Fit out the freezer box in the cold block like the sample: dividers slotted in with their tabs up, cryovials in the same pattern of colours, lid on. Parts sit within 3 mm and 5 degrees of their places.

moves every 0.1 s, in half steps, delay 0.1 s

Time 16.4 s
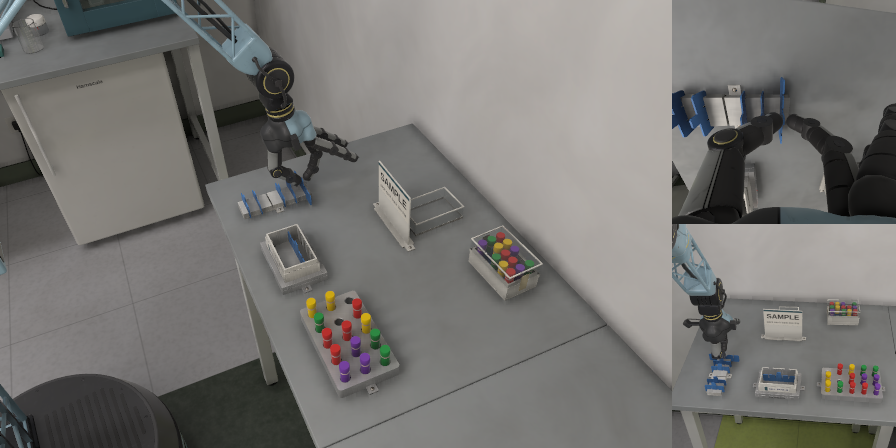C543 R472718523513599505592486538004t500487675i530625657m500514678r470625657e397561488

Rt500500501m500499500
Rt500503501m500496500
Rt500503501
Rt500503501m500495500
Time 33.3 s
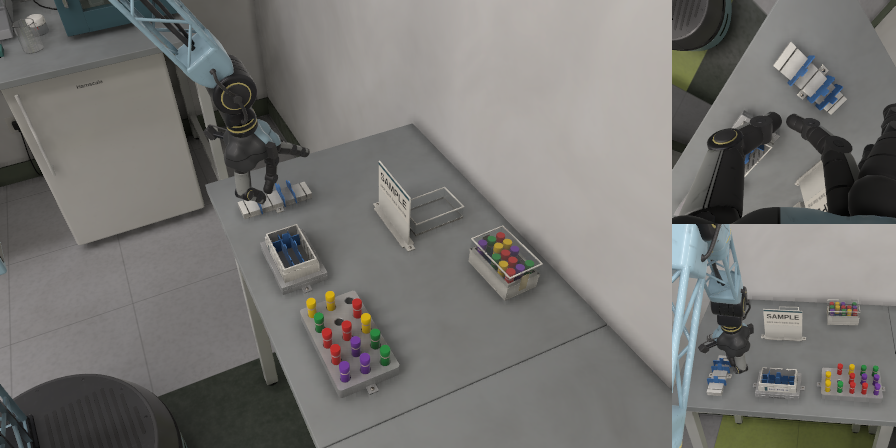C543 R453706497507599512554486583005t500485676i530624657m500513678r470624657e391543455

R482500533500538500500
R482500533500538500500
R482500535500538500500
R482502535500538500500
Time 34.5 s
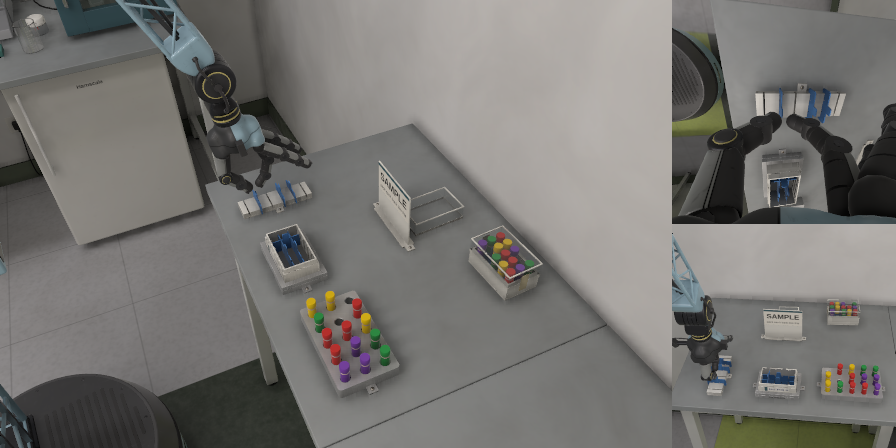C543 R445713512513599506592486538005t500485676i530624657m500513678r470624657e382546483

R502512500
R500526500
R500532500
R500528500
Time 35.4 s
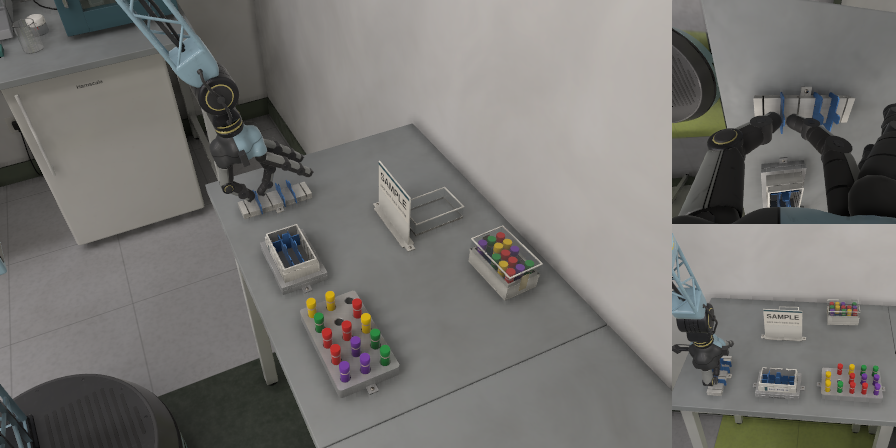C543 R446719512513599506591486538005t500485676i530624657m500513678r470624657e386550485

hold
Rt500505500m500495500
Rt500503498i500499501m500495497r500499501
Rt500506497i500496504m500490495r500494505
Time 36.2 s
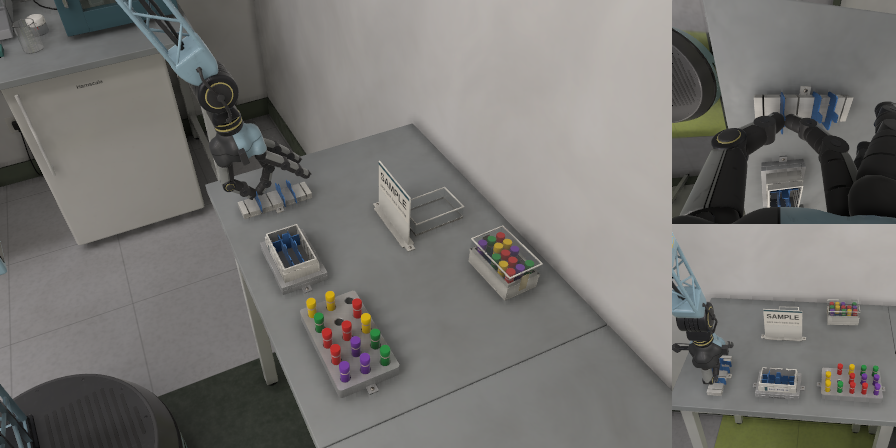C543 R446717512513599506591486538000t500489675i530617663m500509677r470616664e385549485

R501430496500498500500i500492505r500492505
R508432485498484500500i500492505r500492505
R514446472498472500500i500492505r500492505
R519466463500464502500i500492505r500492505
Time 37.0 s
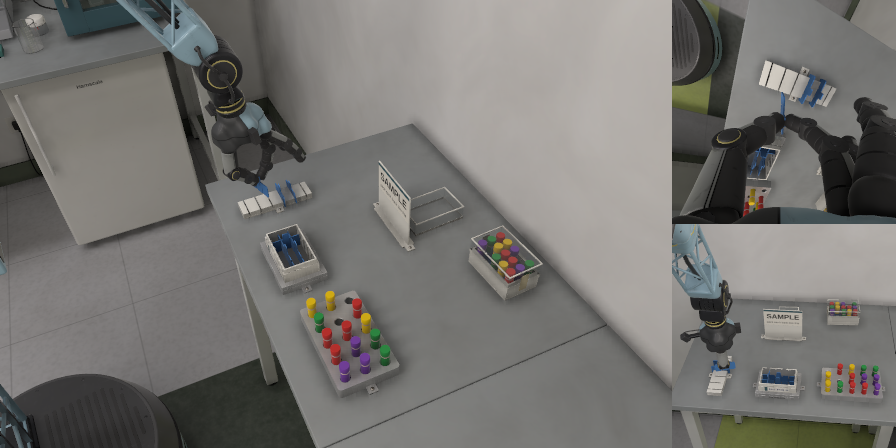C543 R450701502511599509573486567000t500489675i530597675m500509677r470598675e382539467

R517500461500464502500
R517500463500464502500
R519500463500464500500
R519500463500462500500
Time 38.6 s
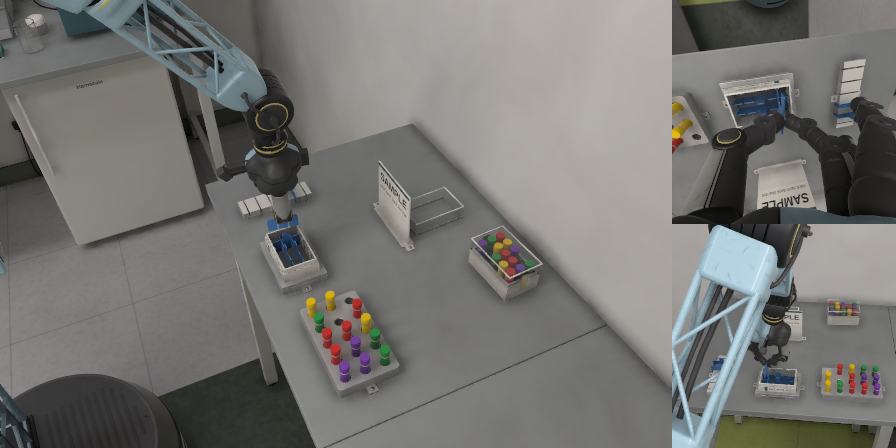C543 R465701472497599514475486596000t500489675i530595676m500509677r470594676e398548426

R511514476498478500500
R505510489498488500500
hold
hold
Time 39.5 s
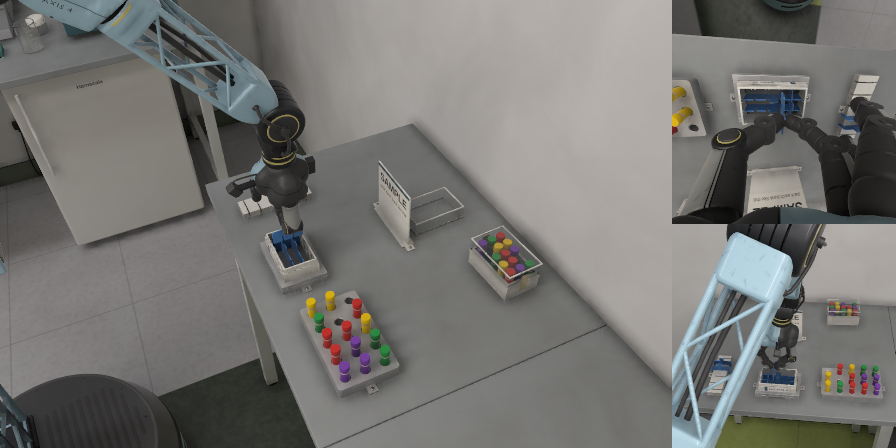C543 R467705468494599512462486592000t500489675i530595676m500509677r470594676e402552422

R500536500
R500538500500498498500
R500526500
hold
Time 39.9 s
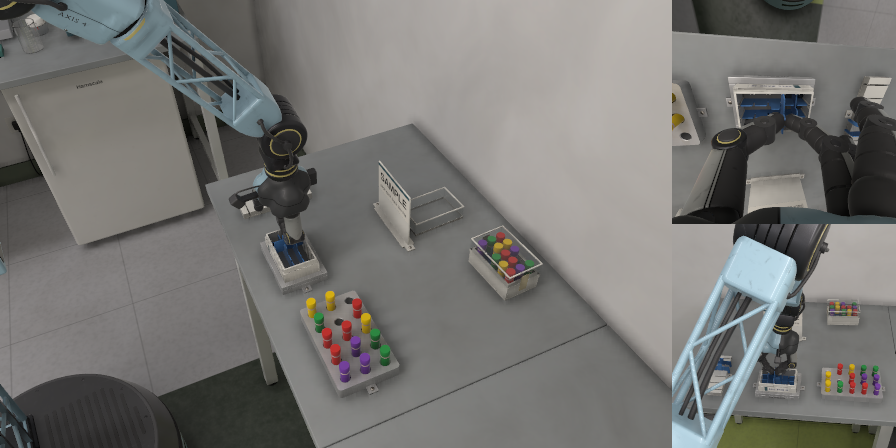C543 R467712468495599512462486591000t500489675i530595676m500509677r470594676e406556422

R500500500
hold
Rt500507497m500489495
Rt500502499m500496499
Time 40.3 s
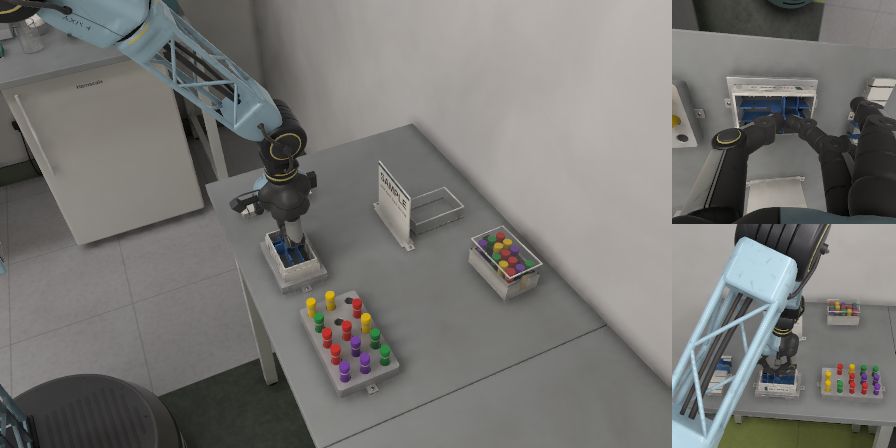C543 R468713468495599512461487591000t500489675i530595676m500509677r470594676e406557423

Rt500499500m500501500
hold
Rt500499500m500501500
hold
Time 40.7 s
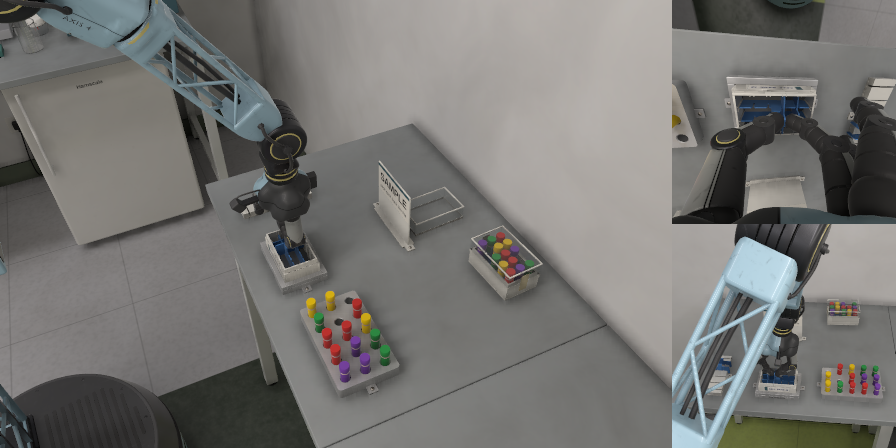C543 R468713468495599512461487591000t500488676i530595676m500511678r470594676e406557423

Rt500496500i500504498m500503500r500504498
Rt500495500m500504500
Rm500503500
Rt500498500m500501500
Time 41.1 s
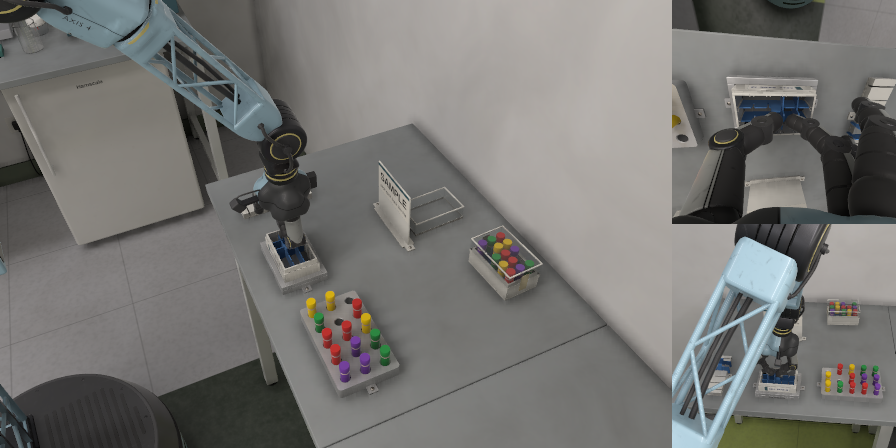C543 R468713468495599512461487591005t500485676i530597675m500513678r470597675e406557423

hold
hold
R500480500
R498464502500502502500t500501500i500526482m500499500r500527483
R496462515502514500500t500503499i500525484m500496498r500525484
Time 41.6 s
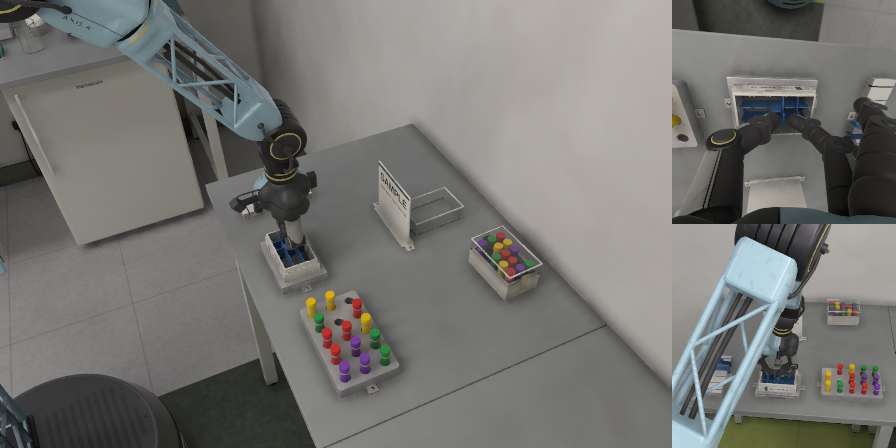C543 R468712468495599512461487591008t500483676i530599675m500515678r470598674e406556422

R494476529500526500500t500501500i500521485m500499500r500520486
R493488539500534500500r500507494
R491496541500538500500
R491500539500540500500
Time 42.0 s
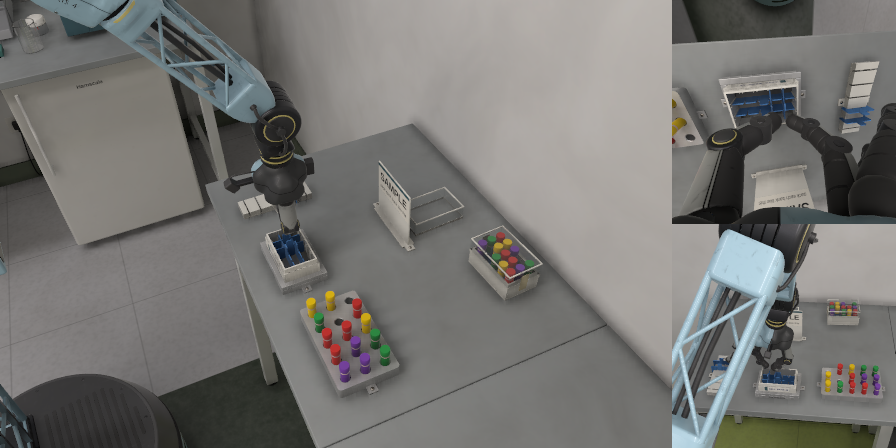C543 R467706473497599513476486596005t500485676i530624658m500513678r470623658e402552427

R491500541500538500500
R492498543500538500500
R492498543500538500500
R491500541500538500500
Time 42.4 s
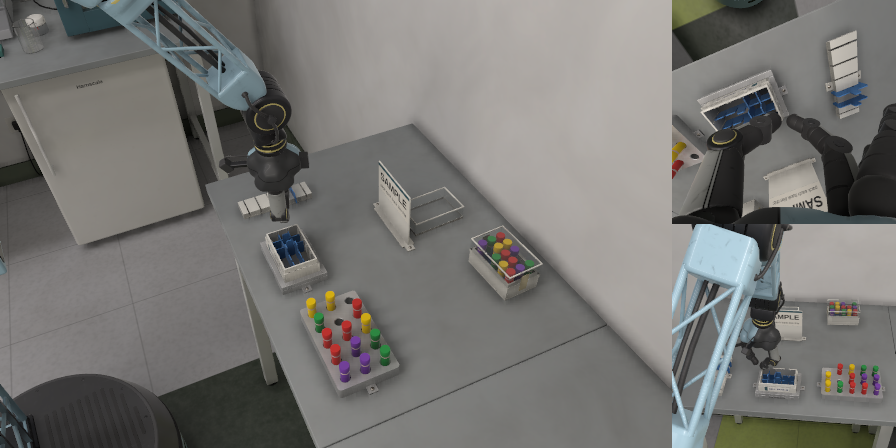C543 R465706482501599514505486599006t500484676i530625657m500514678r470624657e400549437

R491500541500538500500
R491498541500538500500
R492498543500538500500
R492500543500538500500
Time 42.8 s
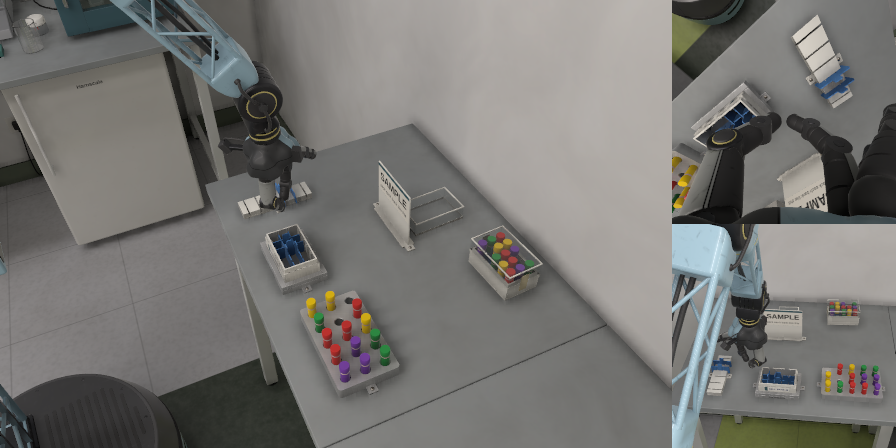C543 R463706490504599513532486594006t500484676i530625657m500514678r470624657e397547447

R491500541500538500500
R491500541500538500500
R491500541500538500500
R492500543500538500500
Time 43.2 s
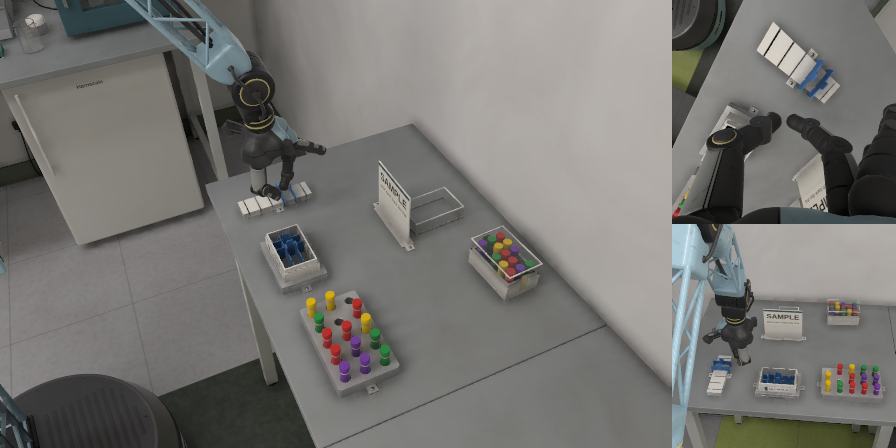C543 R462706499508599511557486581006t500484676i530625657m500514678r470624657e394547459

R492500543500538498500
R492500543500538498500
R492502543500538500500
R493508541500538500500
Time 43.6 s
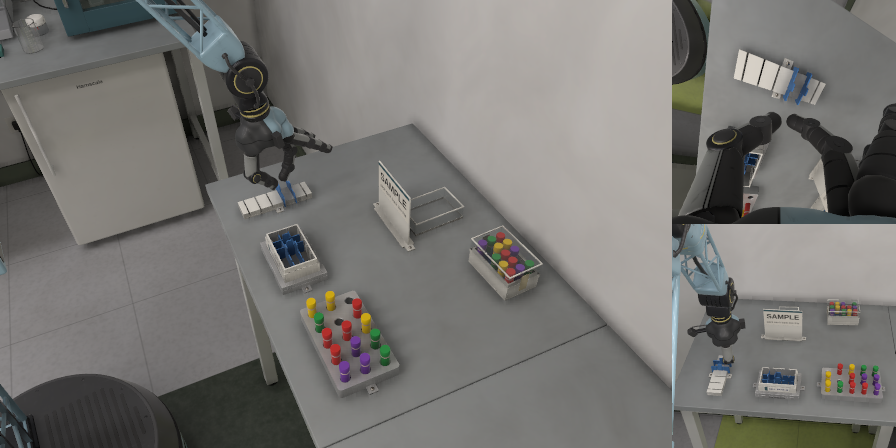C543 R460706508511599509578486561006t500484676i530625657m500514678r470624657e389547471

R493516539500536500500
R494528531500526500500
R496534519500516500500
R499524506
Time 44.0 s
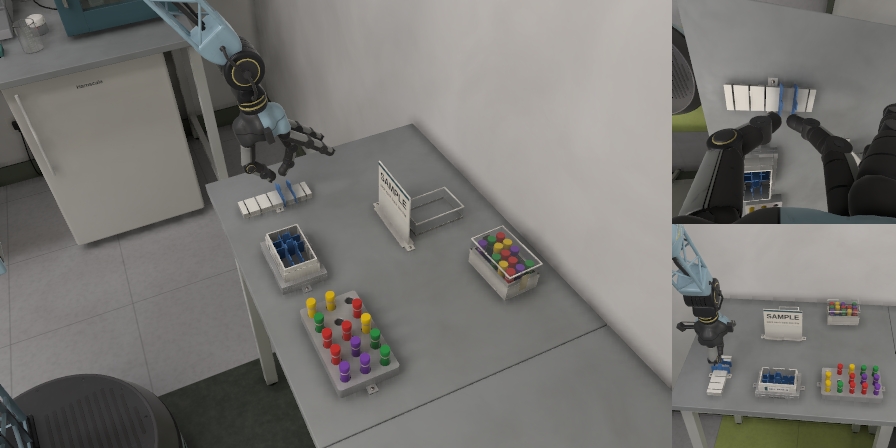C543 R459709516512599506591487540006t500484676i530625657m500514678r470624657e387550483

R500508502500502498500
hold
hold
R500512500
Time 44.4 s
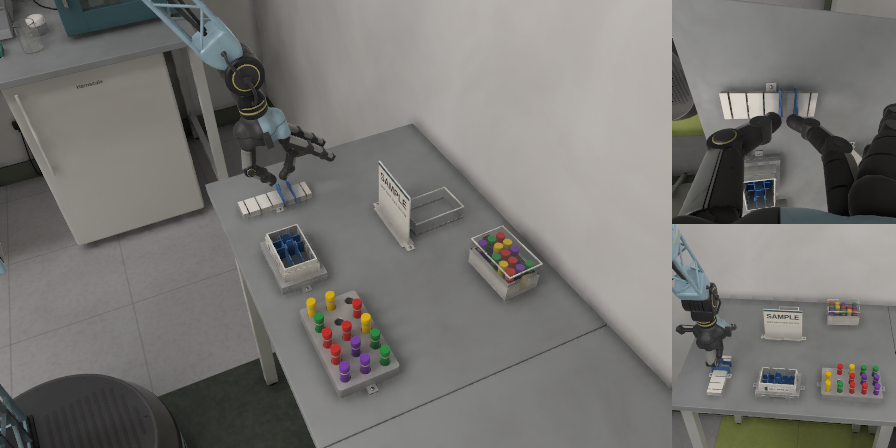C543 R459712517513599505592486537006t500484676i530625657m500514678r470624657e387551486

R500526500
R500532500
R500528500
R500516498
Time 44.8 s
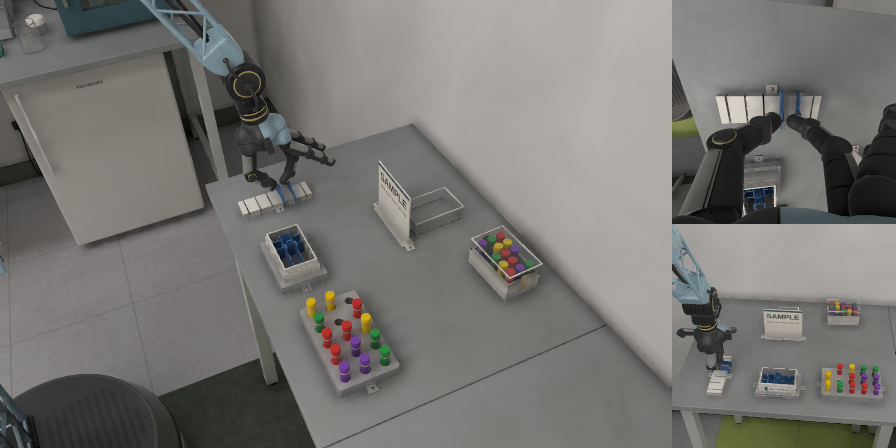C543 R459717518513599505592486537006t500484676i530625657m500514678r470624657e389554487

hold
hold
Rt500502500m500499500
Rt500505500m500495500
R500500500
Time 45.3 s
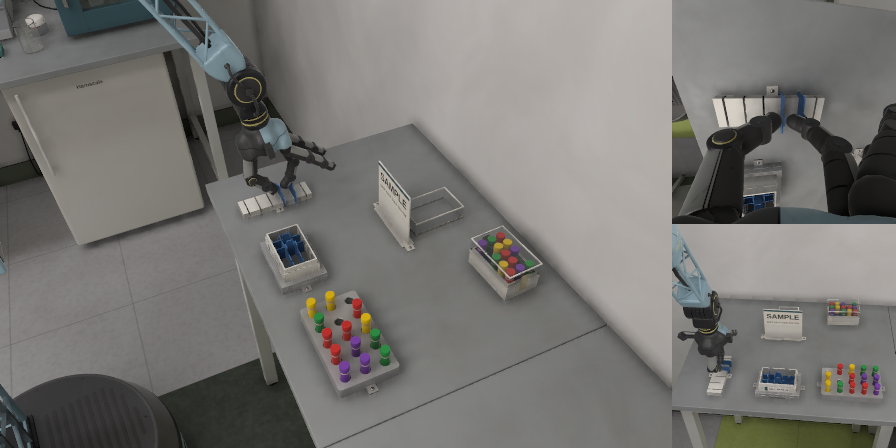C543 R459719517513599505592486537006t500485676i530625657m500513678r470624657e391555487

Rt500505500m500495500
R500498500t500501499i500499500m500497499
R500486500t500504498i500496504m500492496r500496503
R500470500t500508496i500493506m500487493r500493506
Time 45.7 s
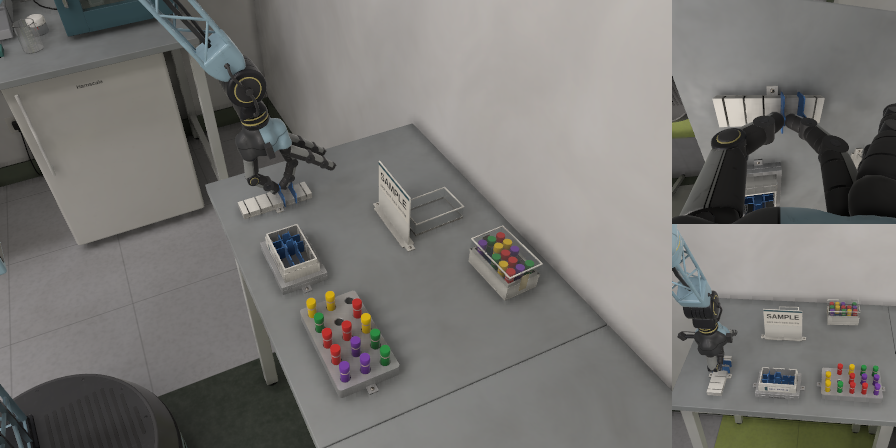C543 R459719517513599505592486537000t500488676i530624657m500510678r470624657e390555487

R500446500500498500500t500509496i500492506m500487494r500492506
R499428496500496500500t500509496i500490508m500487494r500492506
R504430481500484500500i500493505r500492506
R507444465500472500500r500492505
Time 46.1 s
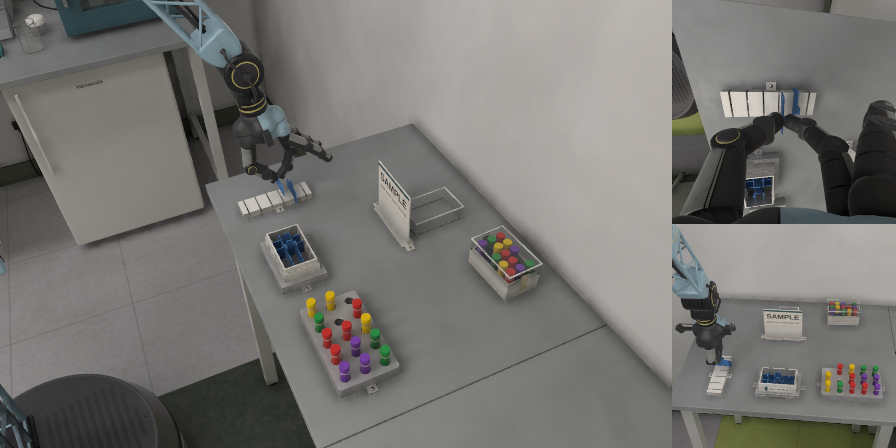C543 R459707517513599506591486540000t500489675i530611668m500509677r470615665e384547482

R510468454500466502500i500499501r500492505
R510486452500464502500i500501499r500492505
R508496455500462500500r500492505
R510498454500462500500r500492505
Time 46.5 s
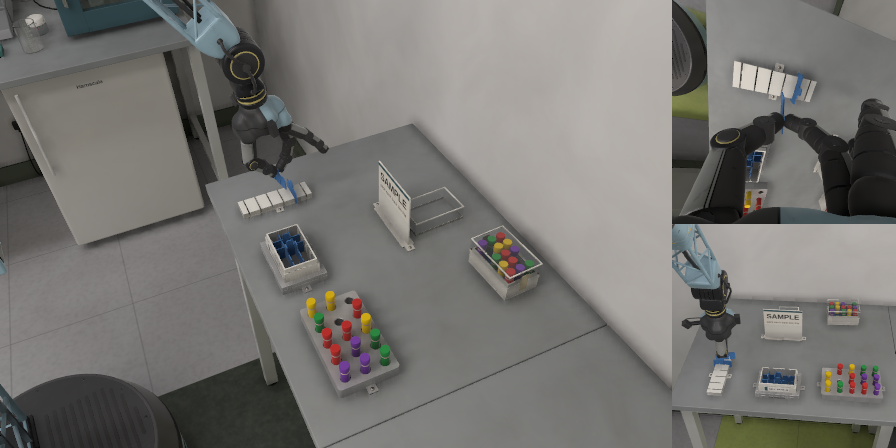C543 R460701509511599508580486558000t500489675i530607671m500509677r470606670e386544471

R510500454500464500500i500497502r500492504
R510500454500464502500i500495503
R508500455500462502500
R508500455500462500500i500498501r500497501e516502452
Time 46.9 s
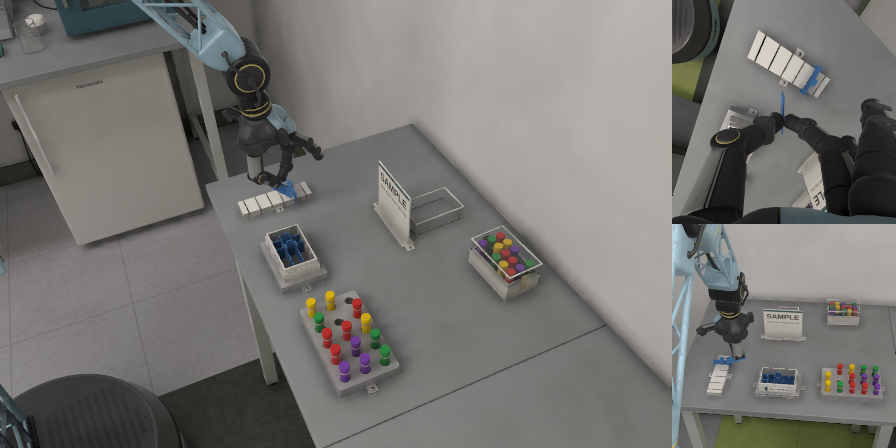C543 R462701500509599511561486578000t500489675i530605672m500509677r470597675e390544459

R510500454500464500500i500498501
R508500457500464500500
R510500454500464500500
R510500454500464500500i500498501
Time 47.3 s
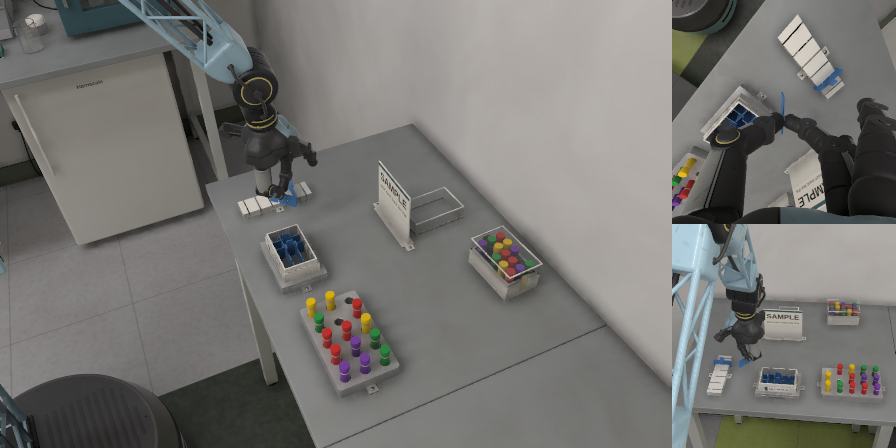C543 R464701490505599513538486592000t500489675i530602673m500509677r470594676e393544449

R510500456500464500500
R508500455500464500500
R508500453500462500500
R510500454500462500500
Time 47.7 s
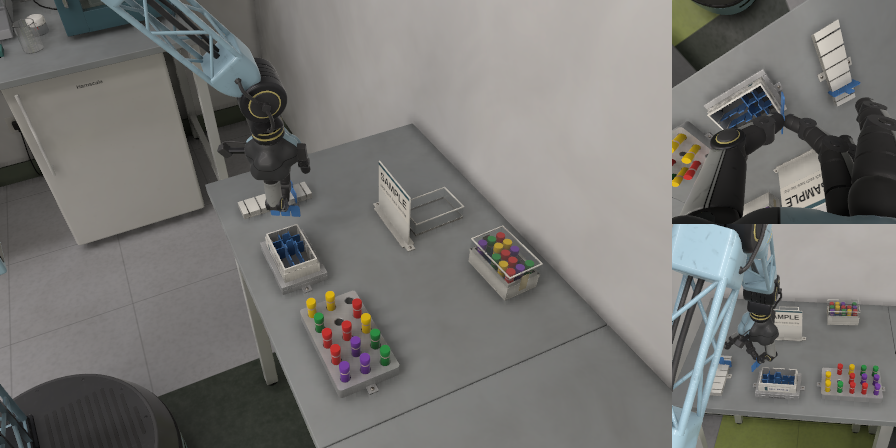C543 R466701481502599514512486598000t500489675i530601674m500509677r470594676e396546438

R510502456500464500500
R510502456500464500500
R508502455500464500500
R508504457500464500500
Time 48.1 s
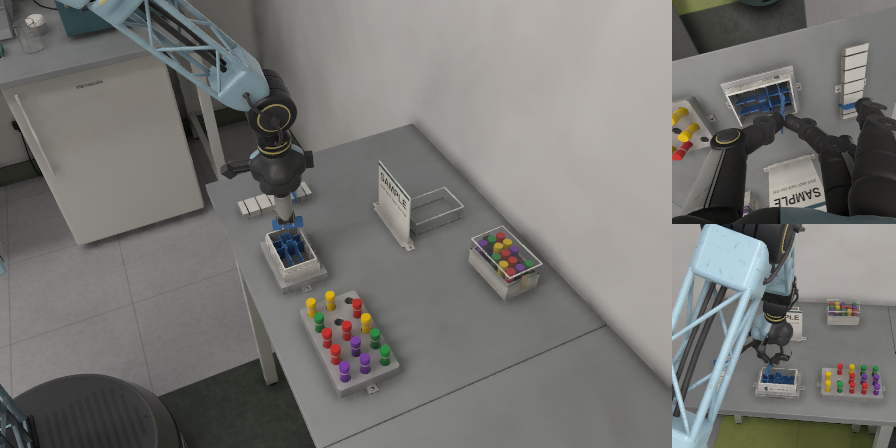C543 R468701471498599514485486598000t500489675i530601674m500509677r470594676e398548428

R507510465500470500500
R507514473498478500500
R502510488
R499504496500496500500
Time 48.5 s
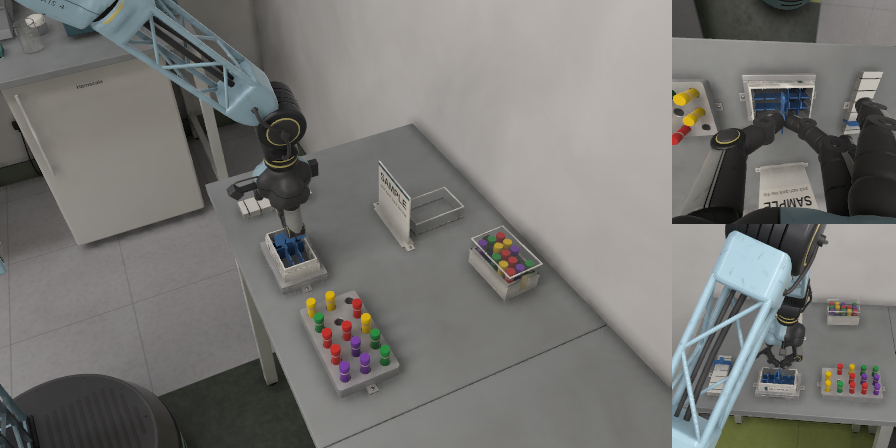C543 R469703464495599513464486592000t500489675i530601674m500509677r470594676e401551421

hold
R500500500
hold
R502508500
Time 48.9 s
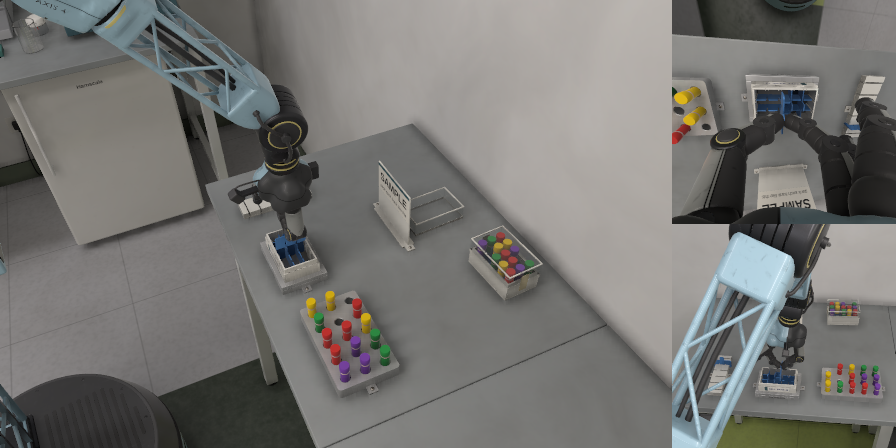C543 R469703463495599513462486591000t500489675i530601674m500509677r470594676e401551420

R504514497
R504524497
R502528500
R498536500
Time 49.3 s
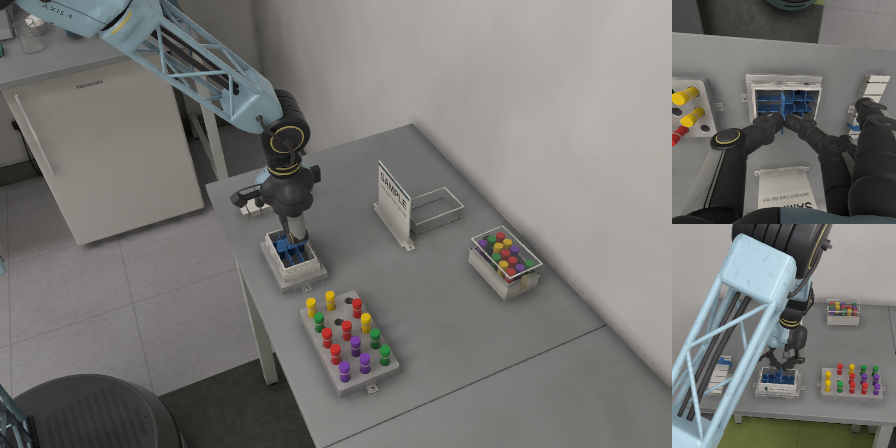C543 R470706463495599513462486591000t500489675i530601674m500509677r470594676e403553420

R498538500
R500528500
hold
hold
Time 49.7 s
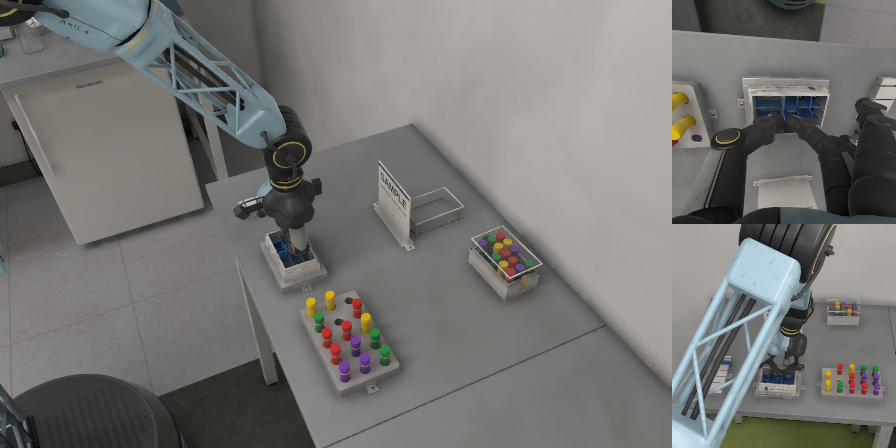C543 R470713463494599513462486591000t500489675i530601674m500509677r470594676e406557421

hold
Rt500507497i500499500m500491496
Rt500502499m500497499
Rt500499500i500501500m500501500
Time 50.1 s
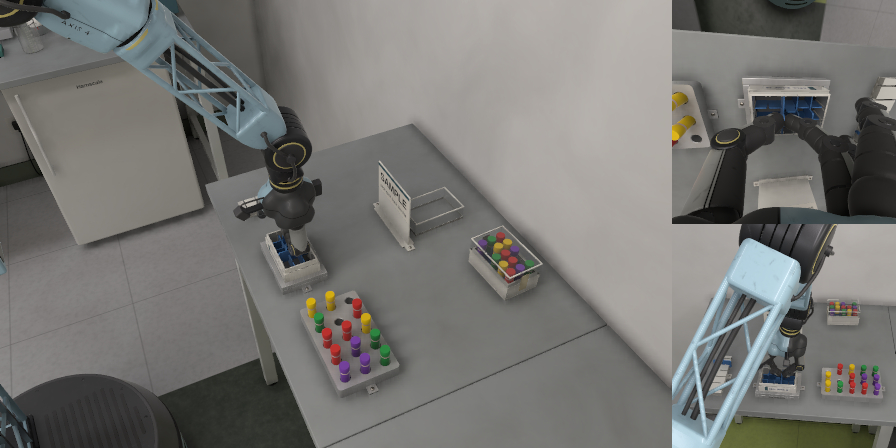C543 R470713463495599513462486591000t500489675i530600674m500509677r470594676e406557421

Ri500501500
Rt500499500
Rt500499500m500500499
Rt500497500m500503500
Rt500496500m500503500
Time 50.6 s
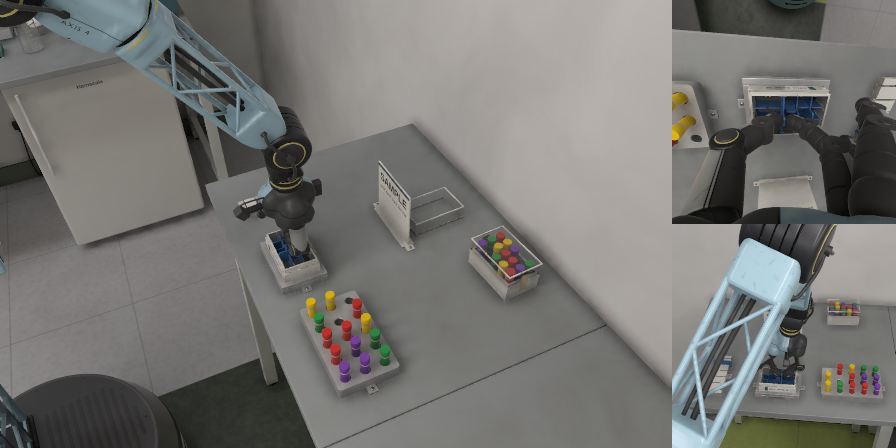C543 R470713463495599513462486591001t500487676i530601674m500511678r470594676e406557421

Rt500497500i500502499r500502499
Ri500512492m500502500r500515492
Ri500517488r500520489
Ri500517488r500517490
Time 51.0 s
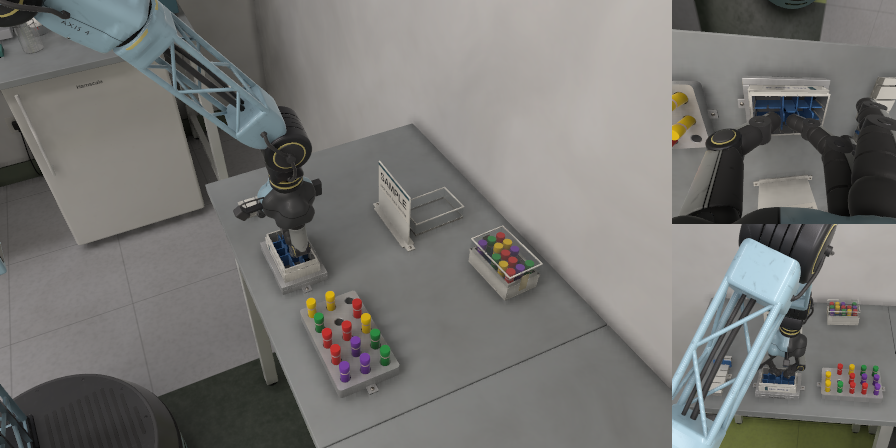C543 R470713463495599513462486591007t500484676i530604673m500514678r470598674e406557421

Ri500513490r500514490
Ri500508494r500512491
Ri500505496
R498496500r500505496
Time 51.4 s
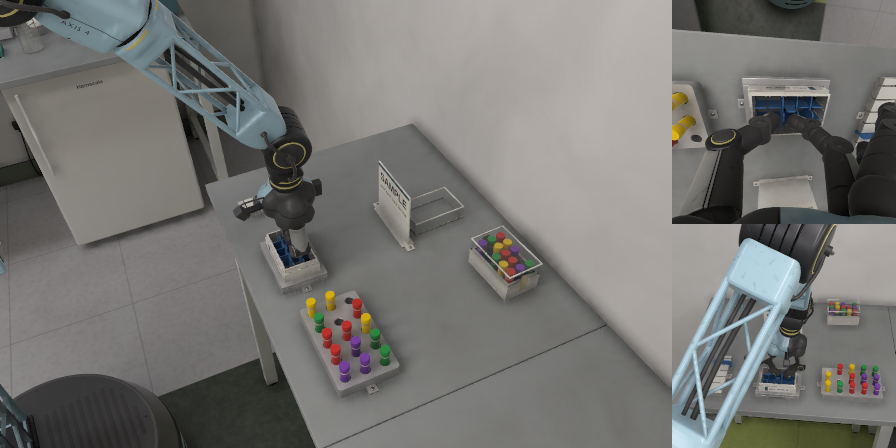C543 R470713463495599513462486591008t500483676i530622659m500514678r470619661e406557421

R500480500
R500464502500502500500t500501500m500499500r500501499
R498464516500512500500t500502499m500498499r500499500
R496476533500526500500t500505498i500498502m500493497r500497503
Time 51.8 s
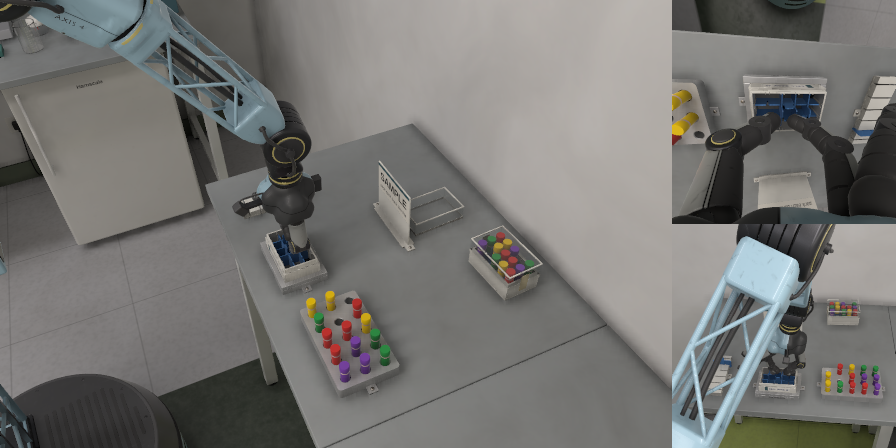C543 R470709463495599513462486592008t500483676i530624658m500514678r470624657e404555421

R496488545500534500500t500501500i500501499m500500501r500501499
R496494547500538500500t500502499i500499500m500497499r500499501
R494498549500538500500t500505499i500496503m500493498r500496504
R494500549500538500500t500498501i500503497m500502501r500504496
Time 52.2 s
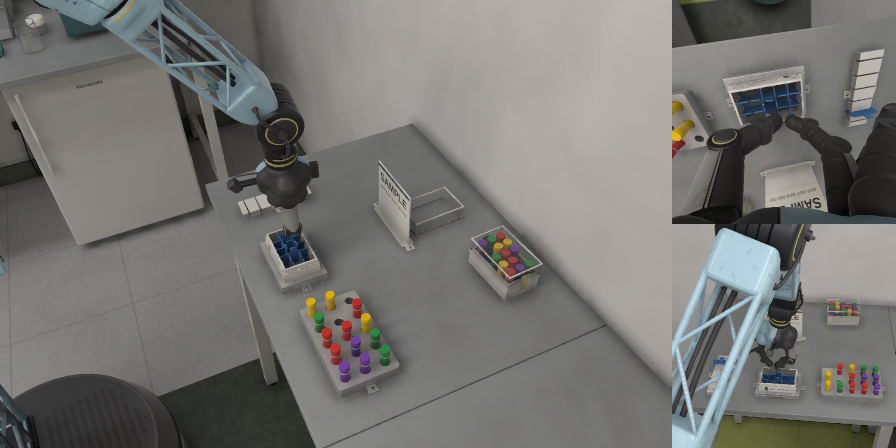C543 R469706471498599514484486598002t500486675i530623659m500512677r470622659e402551428

R494500549500538500500i500505496r500505496
R494500549500538500500i500509492
R496500549500538500500i500505496
R496500549500538500500
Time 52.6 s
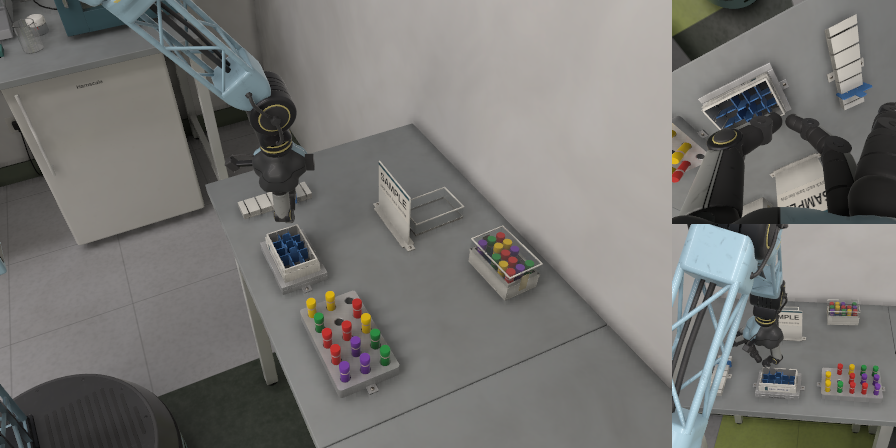C543 R468706481502599514512486598004t500485675i530623659m500513678r470625657e400550439

R494500549500538500500
R494500549500538500500r500502498
R494500549500538500500
R496498549500538500500i500502498
